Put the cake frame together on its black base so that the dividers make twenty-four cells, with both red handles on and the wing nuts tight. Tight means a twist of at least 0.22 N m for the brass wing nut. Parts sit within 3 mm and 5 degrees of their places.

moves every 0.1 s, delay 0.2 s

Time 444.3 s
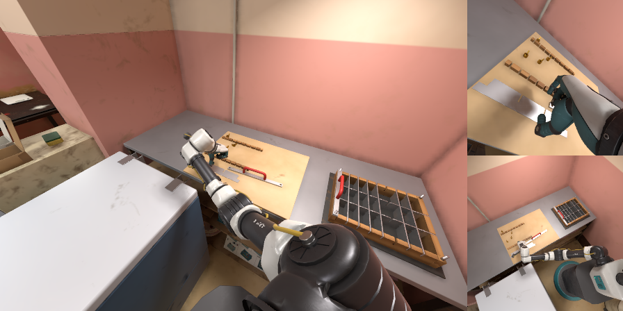C540 R480642408500600500550500586031t516515607i516579608m506543574r490540566l479539560e504612317 E455538

hold
hold
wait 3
R499503498
R498507498
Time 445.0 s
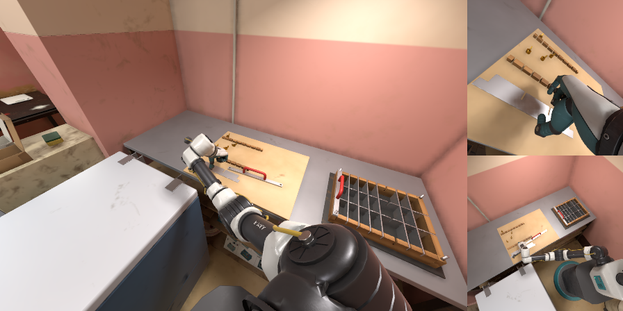C540 R480646408500600500550500587031t516515607i516579608m506543574r490540566l479539560e504614316 E455538

R498510497500499500500
R498508497
R499505498
hold
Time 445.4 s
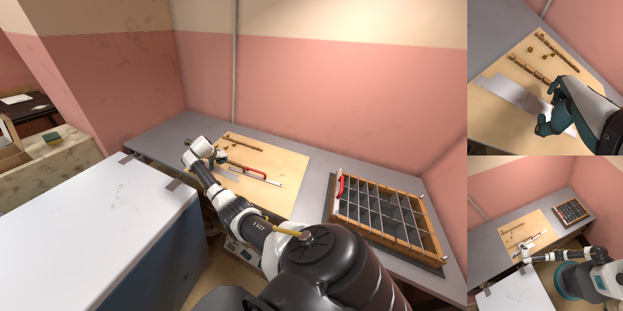C540 R479649407500600500550500587031t516515607i516579608m506543574r490540566l479539560e504614315 E455538

R500500499
R500503498
R500505498
R500505499
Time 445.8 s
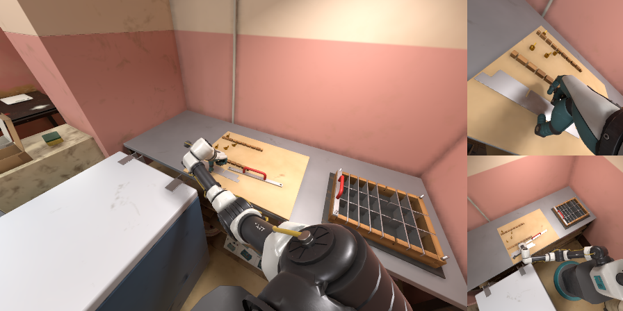C540 R479651407500600500549500587031t516515607i516579608m506543574r490540566l479539560e504615315 E455538

R500504499
R500504499
R500505498
R500505498
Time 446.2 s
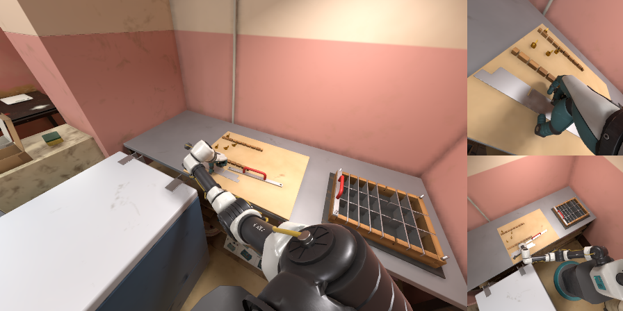C540 R479654407500600500549500587031t516515607i516579608m506543574r490540566l479539560e504615314 E455538

hold
hold
Rt500503499i500495500
Rt500504499
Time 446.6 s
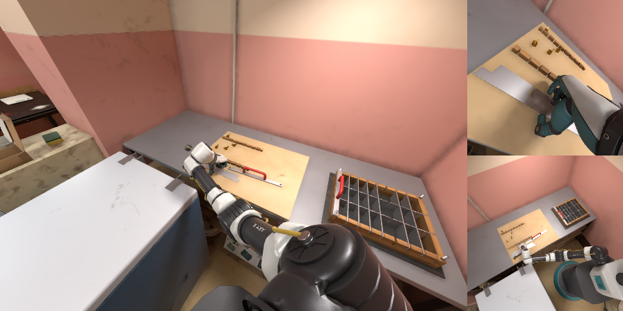C540 R479656407500600500549500587031t516515607i516579608m506543574r490540566l479539560e504615314 E455538

Ri501495500
R500500498t501505500i501495500
Ri501495500
Rt500501500i500498500
Rt500503499i500496499m500500497r500500497l500500498
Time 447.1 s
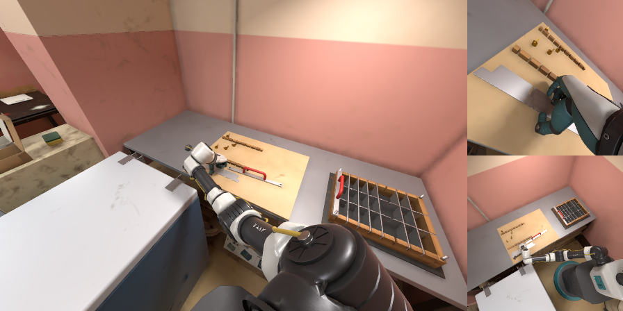C540 R479656408500600500550500587025t516519607i517574608m506543574r490540566l479539560e504615314 E455538

hold
Rt500504499m500500497r500500497l501500497
Rm500500497r500500497
Ri501495499m500500497r500500497l501501497
hold
Rm500500497r500500497l500500498
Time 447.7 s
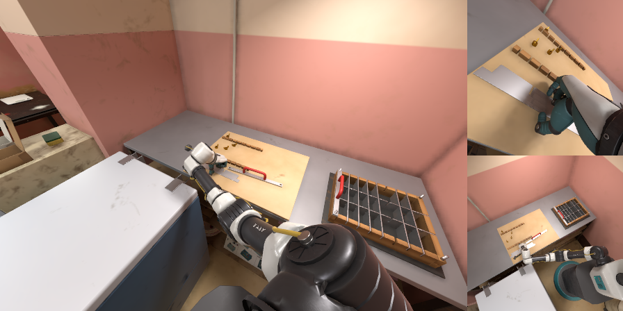C540 R479656408500600500549500587025t516519607i516574608m506544570r490540562l479539557e504615314 E455538

Rm500500497r500501498l500500498
R500498498
R500494498m500501498r499501499l500501499
R500490499
